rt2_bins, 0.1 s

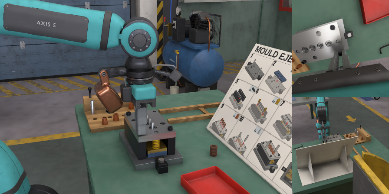R 348 -67 101, 0 0 -100, -1 -100 0, 12. Camera 171 -744 431, 26 91 -34, 96 -27 -1

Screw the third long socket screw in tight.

0 128 128 128 128 128 171 192
